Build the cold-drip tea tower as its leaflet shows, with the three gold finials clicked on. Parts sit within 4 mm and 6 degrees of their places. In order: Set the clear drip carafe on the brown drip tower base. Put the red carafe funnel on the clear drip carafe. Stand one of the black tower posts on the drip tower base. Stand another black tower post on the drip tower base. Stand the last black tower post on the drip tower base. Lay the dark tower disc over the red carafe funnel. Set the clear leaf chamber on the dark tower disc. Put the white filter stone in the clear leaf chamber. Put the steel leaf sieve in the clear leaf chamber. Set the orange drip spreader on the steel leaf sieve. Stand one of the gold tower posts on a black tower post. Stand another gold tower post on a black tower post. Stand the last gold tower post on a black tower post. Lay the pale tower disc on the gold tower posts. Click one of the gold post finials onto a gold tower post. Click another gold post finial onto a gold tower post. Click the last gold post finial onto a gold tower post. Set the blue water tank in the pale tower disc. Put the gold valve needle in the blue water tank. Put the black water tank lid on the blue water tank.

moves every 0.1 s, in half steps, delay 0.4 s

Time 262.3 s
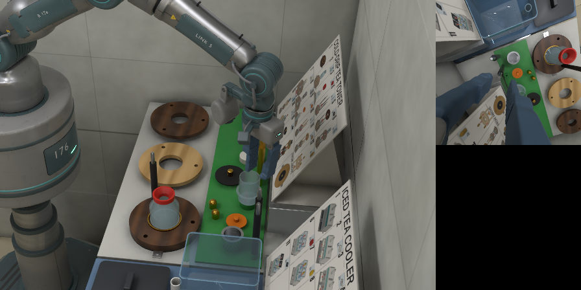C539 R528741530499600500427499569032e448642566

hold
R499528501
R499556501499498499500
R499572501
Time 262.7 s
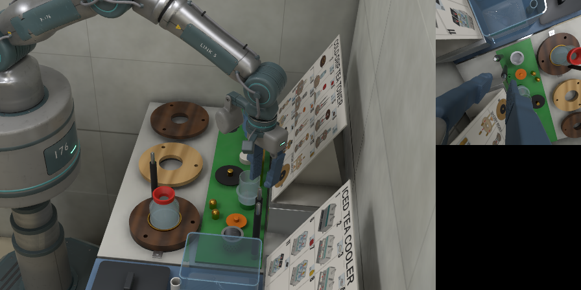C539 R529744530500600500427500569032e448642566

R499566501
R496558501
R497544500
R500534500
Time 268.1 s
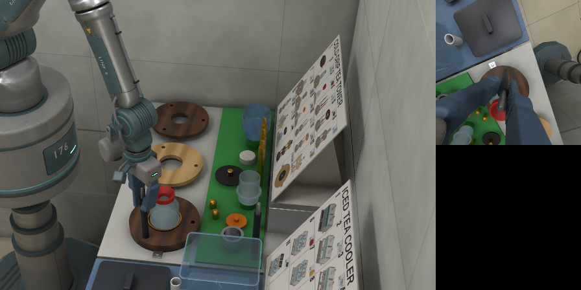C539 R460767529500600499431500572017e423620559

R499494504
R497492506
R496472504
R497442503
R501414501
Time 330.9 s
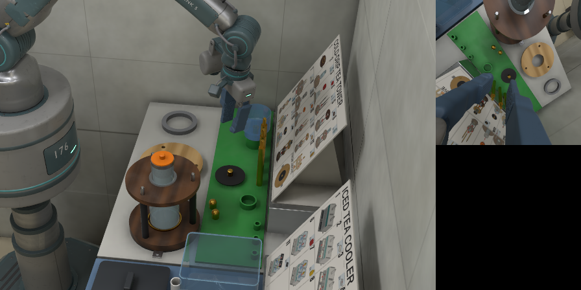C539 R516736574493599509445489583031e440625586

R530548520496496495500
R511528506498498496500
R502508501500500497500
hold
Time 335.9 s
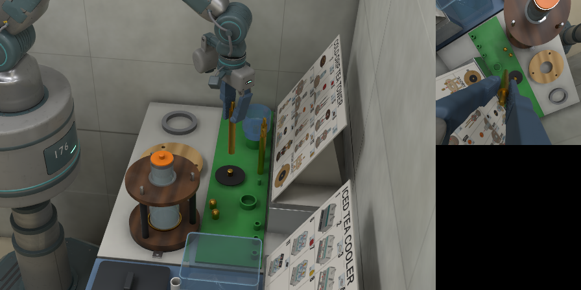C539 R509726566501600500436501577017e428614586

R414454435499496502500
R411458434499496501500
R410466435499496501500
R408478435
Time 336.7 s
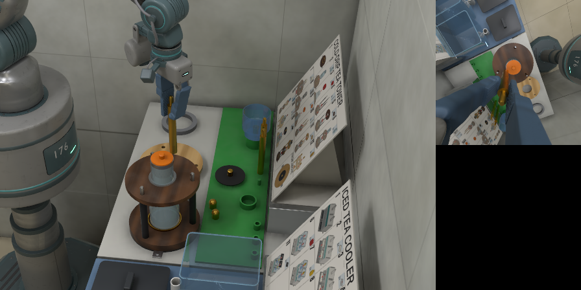C539 R473708539501600500432500573017e399601583

R486560492
R496534501
hold
hold
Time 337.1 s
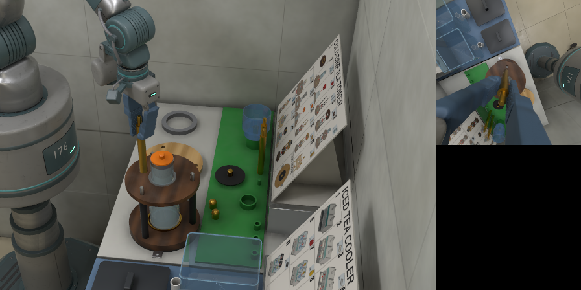C539 R460719529500600500431500572017e397601579

hold
hold
hold
hold
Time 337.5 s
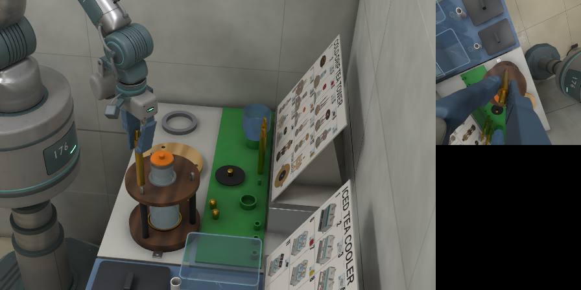C539 R459722529500600500431500572017e399602577

R500498503
R501498504
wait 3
R497502503
R497506503
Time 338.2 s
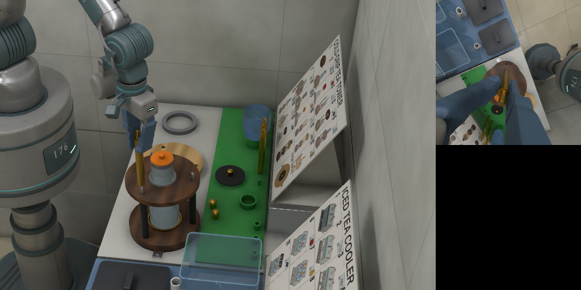C539 R460722529500600500431500572017e399602577

R499510501
R499510501
R497510500
R499510501
R499516501
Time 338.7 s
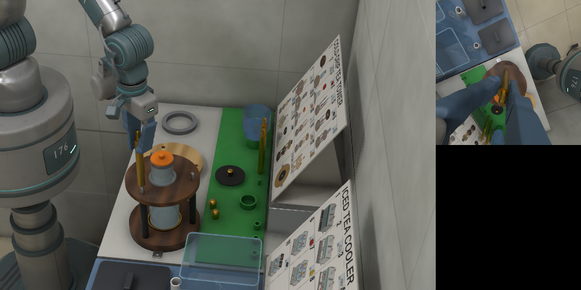C539 R460723529500600500431500572017e400602577

R499520501500500500500
R497518503
R497514503
hold
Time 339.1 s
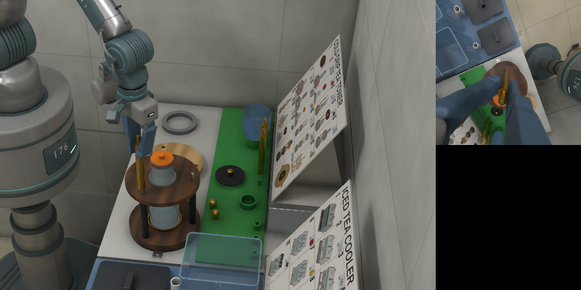C539 R460727529500600500431500572017e402603575

hold
hold
R499498501500500500510
hold
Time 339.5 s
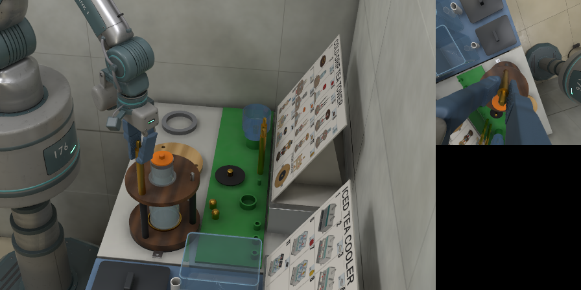C539 R460731529500600500431500572017e403604574

hold
hold
R497496503
R496492504
R497474506
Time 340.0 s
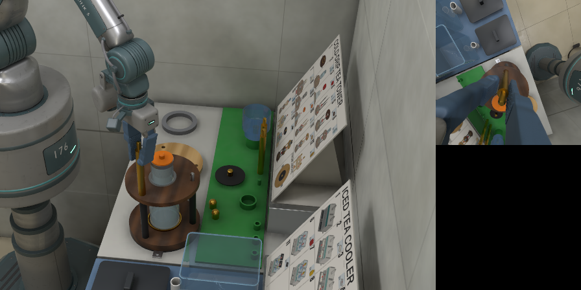C539 R460731529500600500431500572027e403604574

R499444504
R506428511
R523432528
R543458547
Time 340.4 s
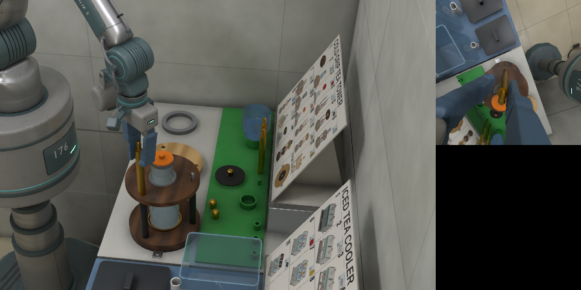C539 R459729530500600500431500572027e402603575

R562490566
R570514577500498500500
R573524579
R572526578501498499503
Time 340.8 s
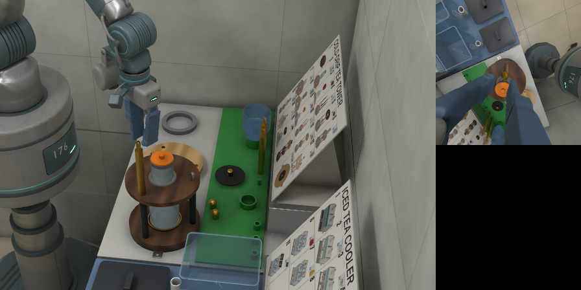C539 R464716535500600500431500572027e398601581

R570528577501498499500
R571528576501498499504
R572530578
R572532578501498499500
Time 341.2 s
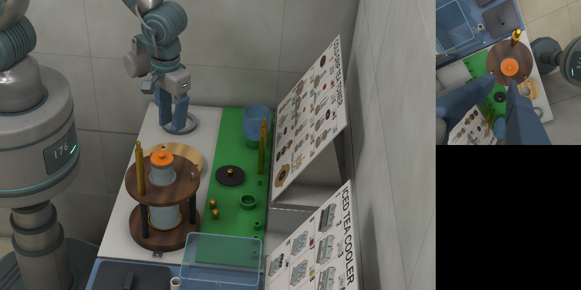C539 R480720551499600500430500571027e408604584

R570532577
R569532576500498497500
R570534574
R570536575501498499500
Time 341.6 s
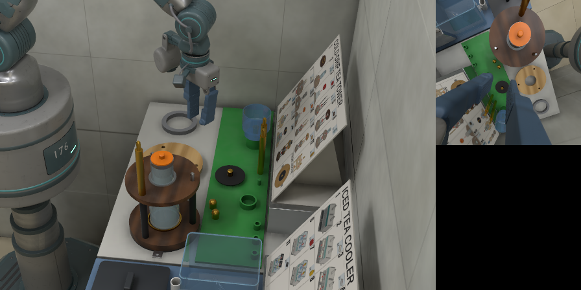C539 R495727567499600500429499570031e420609587

R569536575
R569536575501498499500
R570536574
R569538573
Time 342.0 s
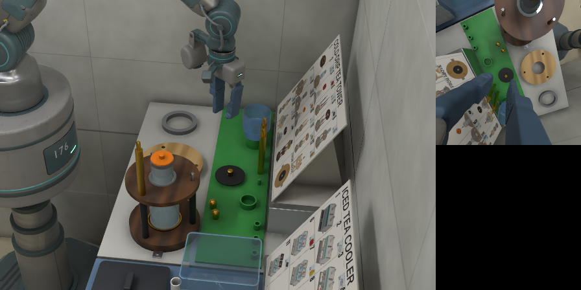C539 R510734583499600500428500570031e433617593

R566540570500498497500
R558540561
R544536547
R526526528
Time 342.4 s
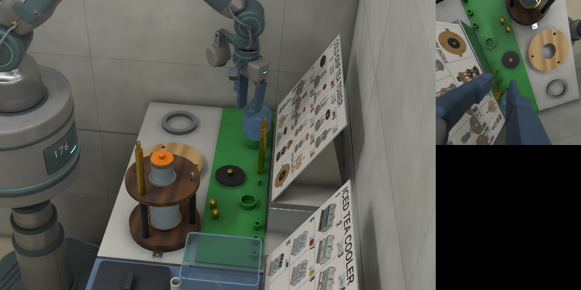C539 R526743599499600500428499569031e445628600

R510512510
hold
hold
hold
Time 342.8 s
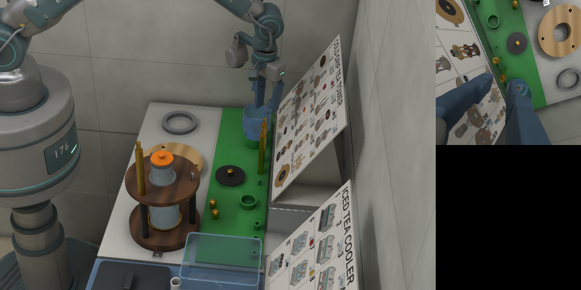C539 R536751610499600499427500568031e453639606

hold
hold
hold
R496496496
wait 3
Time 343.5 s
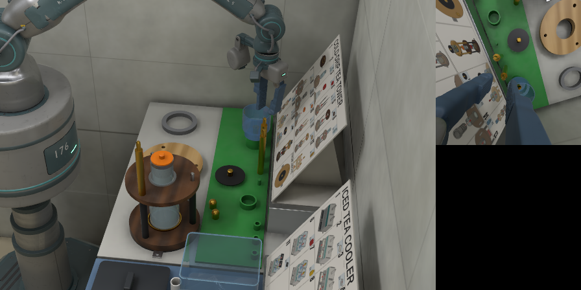C539 R536751610500600500427500568031e454639606

R499522499
R499550499
R499564499
R497558500
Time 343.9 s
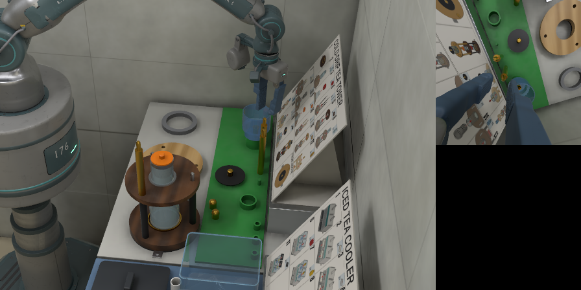C539 R536751610500600500427500568031e453639605

R497548500501500499500
R496540498
R499530496
R502522496
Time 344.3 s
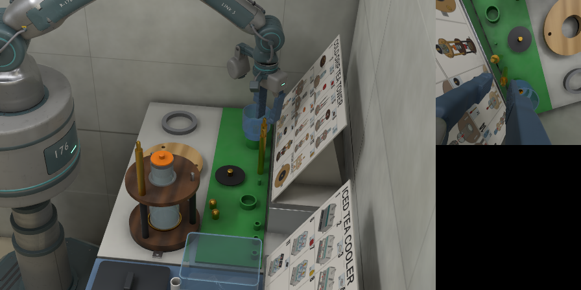C539 R536761610500600500427500568031e457645606

R502510496
hold
hold
R497496500500500500478
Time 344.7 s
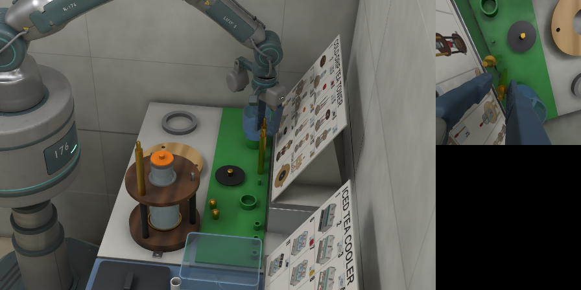C539 R536770609500600500427500568031e460649605

hold
hold
hold
hold
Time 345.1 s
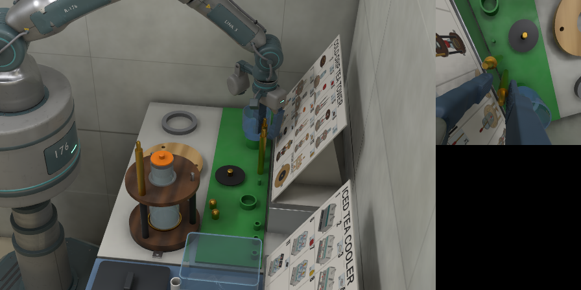C539 R537771609500600500427500568031e460650605

hold
R499474499
R496450498
R490424495
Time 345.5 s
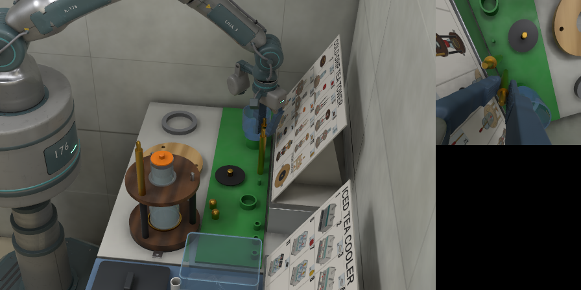C539 R537771609500600500427500568017e460650605

R481410488
R468404478
R456406470
R446412465500502500500
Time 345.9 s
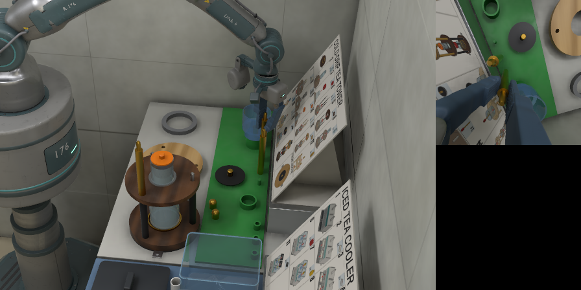C539 R536763609500600500427500568017e457644605

R436418461
R431426455500502503500
R429430454500502503500
R428436453
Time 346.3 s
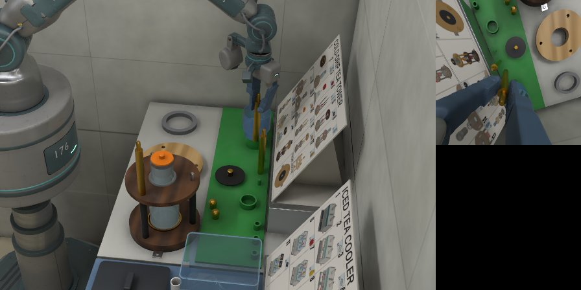C539 R528743603501600500427500569017e446629602

R423438452
R420442449499502501500
R419446448
R417454446
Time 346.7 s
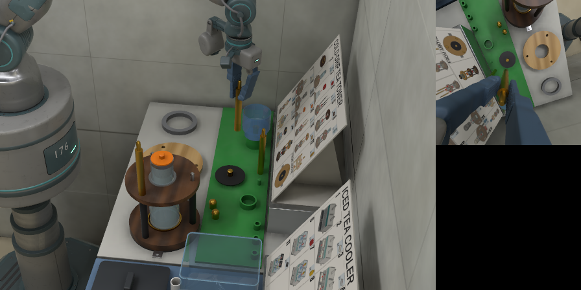C539 R512728593500600501428500570017e432616598

R417458444501502501500
R414462444
R411468441499502501500
R411478442
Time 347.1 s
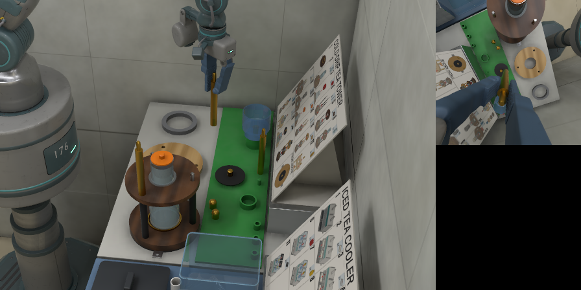C539 R497718583501600500429500570017e415606594

R411488442499502501500
R415512446
R425534451
R450546468
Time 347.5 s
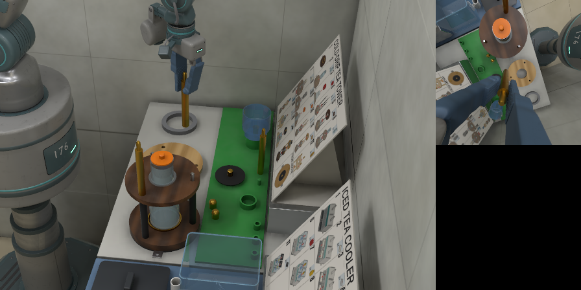C539 R479712571501600501430500571017e400599593

R476544485
R490528496
hold
R497498503
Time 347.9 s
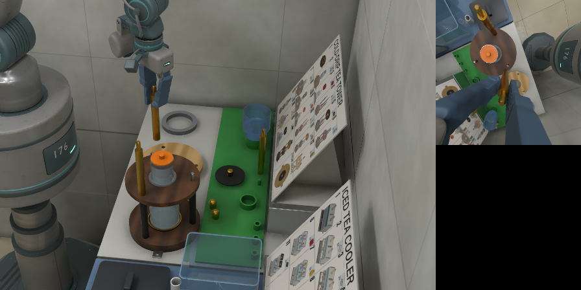C539 R464718561501600501430500572017e393598591

hold
hold
hold
R497498500
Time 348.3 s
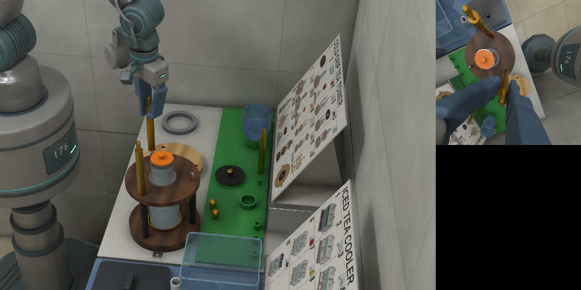C539 R463722561500600500430500572017e395598590

hold
R499498501
hold
R499498501
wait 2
R497502503
R499508504
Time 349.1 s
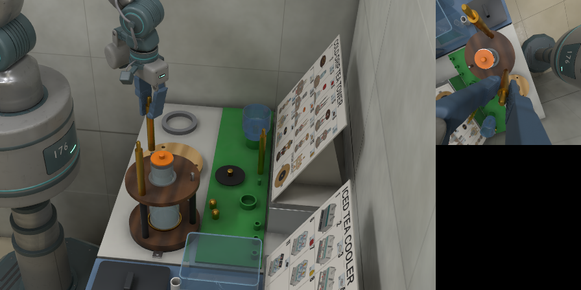C539 R463722561500600500430500572017e395598590

R499510504
R500510503
R499510501
R499510501
R497516500
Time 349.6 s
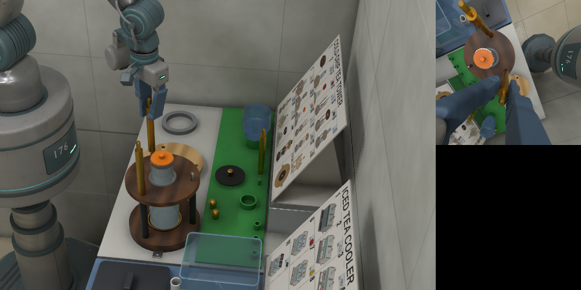C539 R463724561500600500430500572017e396599590

R497522500
R499522501
R499514501
hold
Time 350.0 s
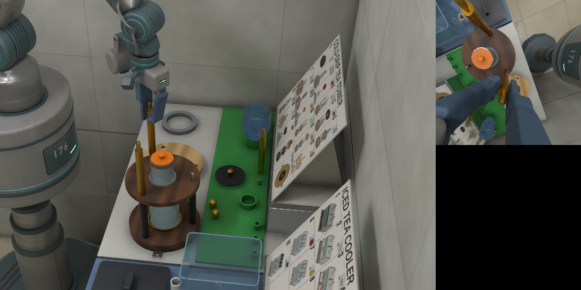C539 R463728561500600500430500572017e398599589

R497500500
hold
hold
R499498501500500500510
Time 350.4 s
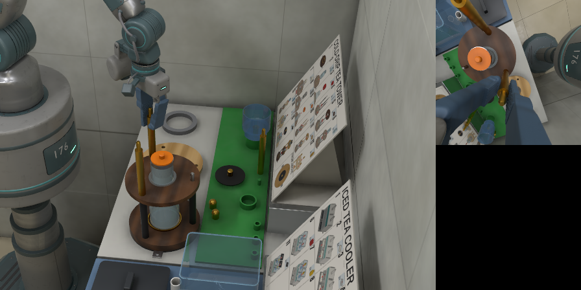C539 R463731561500600500430500572017e400600588

hold
hold
hold
hold
hold
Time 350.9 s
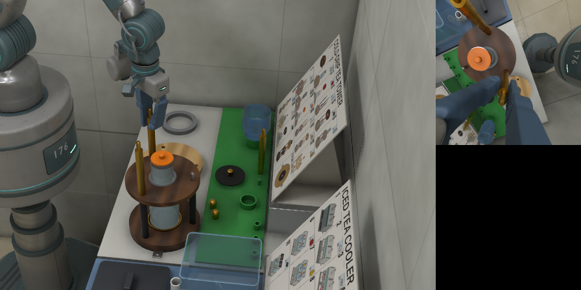C539 R463731561500600500430500572017e400600588

R496496501
R494492503
R494472503
R497442503
R509418506
R523412514
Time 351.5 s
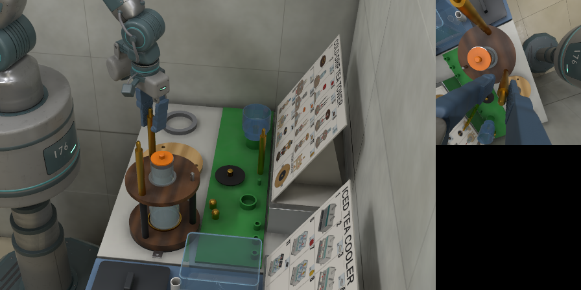C539 R463731562500600500430500572027e400600588

R548436525
R575474537
R594508544501498501503
R598526549500498500500
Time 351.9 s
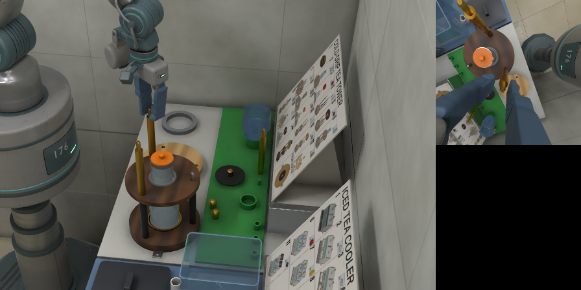C539 R464718563500600500430500572027e392597592

R592532549
R588536548
R588540545501498499500
R589546544
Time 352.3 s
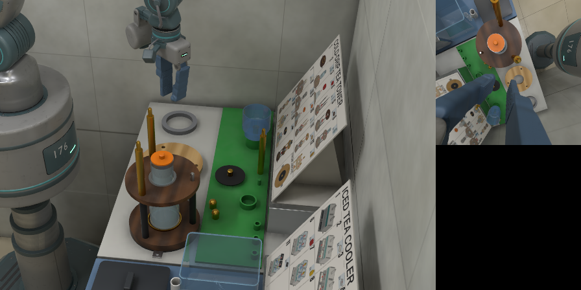C539 R481714570499600500430499571030e405601592

R589550544500498497503
R586552544500496497500
R583554542
R583556540
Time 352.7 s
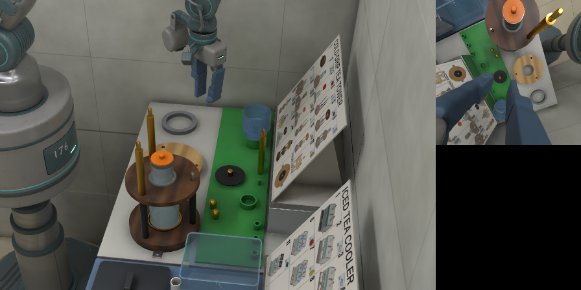C539 R500722580499600500429499571030e423610593

R578562539
R574568537500498497500
R559568530
R539560518
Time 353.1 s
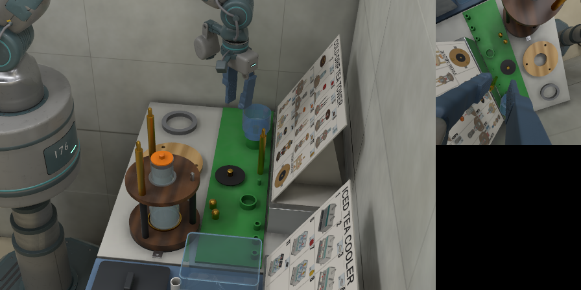C539 R521735590499600500428499569033e439622596

R518540508
R504516502
hold
hold
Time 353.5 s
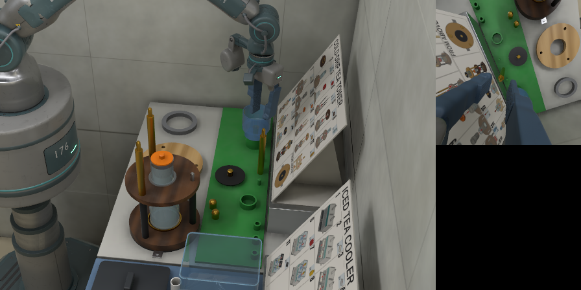C539 R533747597499600500427499569033e452636599

hold
hold
hold
hold
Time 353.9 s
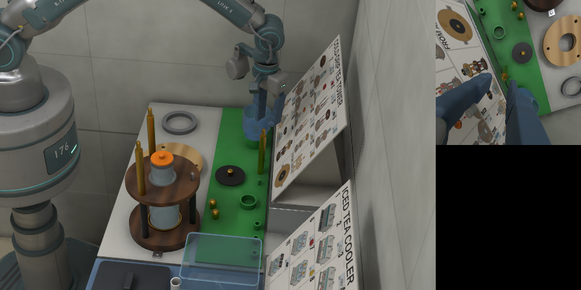C539 R535751597500600500427500569033e453638599

R497496497
hold
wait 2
R496524501
R496550501501498499500
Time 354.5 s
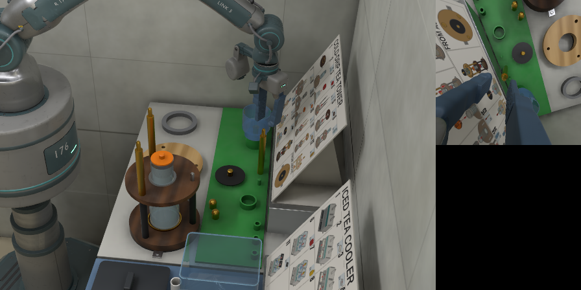C539 R535751597500600500427500569033e453638599

R496564501
R497558500
R496550498500500500500
R497540500
R500528497
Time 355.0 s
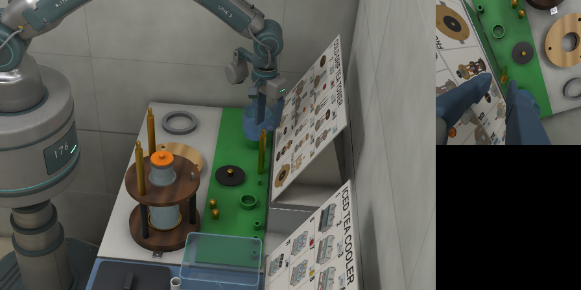C539 R535758597500600500427500568033e456642599

R502522496
R500510494
hold
R497496500
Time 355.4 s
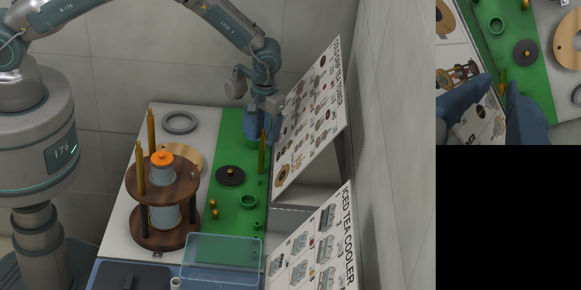C539 R535770597500600500427500568033e459648599

R497496500500500500477
hold
hold
hold
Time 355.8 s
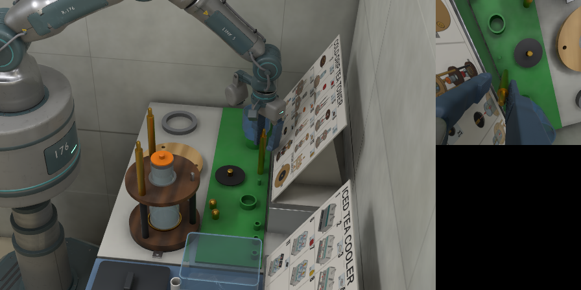C539 R535771597500600500427500568033e460649599

hold
hold
hold
hold
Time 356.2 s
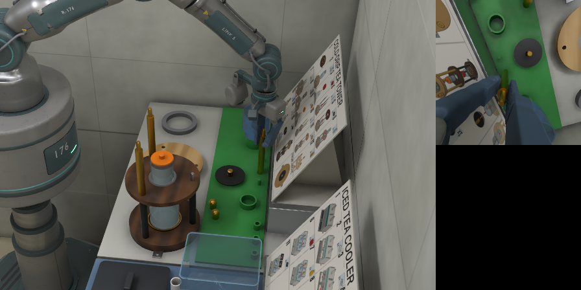C539 R535771597500600500427500568017e460649599

R497476500
R496452496
R485428484
R470418468
R459414453500502500500
R451418444
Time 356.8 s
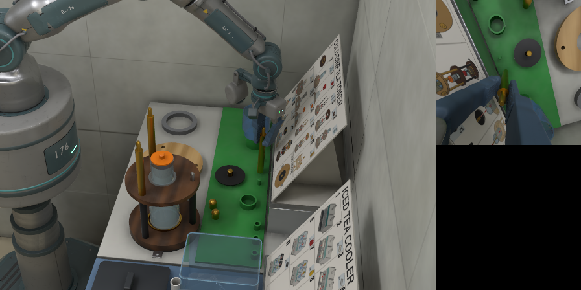C539 R535767597500600500427500568017e458646599

R448422442
R448422439500502500500
R447424437
R445428436499502501500
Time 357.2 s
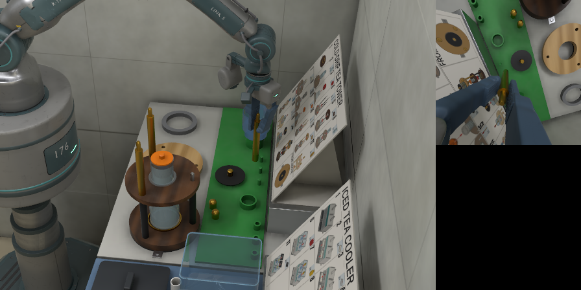C539 R528750588501600500427500569017e449632594

R443430435499502501500
R443432435
R442434434501502501500
R439438431
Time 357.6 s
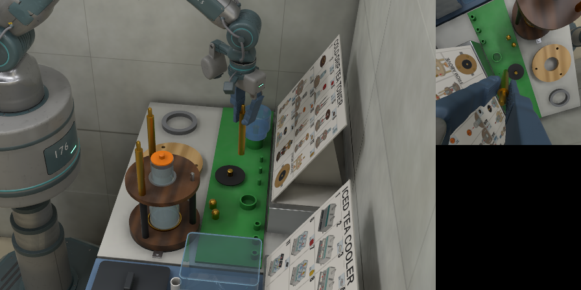C539 R517735575501600500428500570017e436620589

R438444429499502501500
R437454427
R437474425499502501500
R439500431
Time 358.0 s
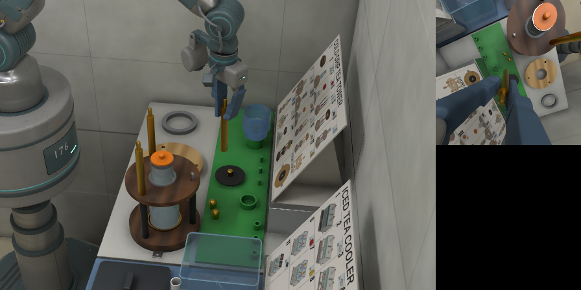C539 R505721561501600501429500571017e424612584

R457526452
R479538479
R493528496
hold
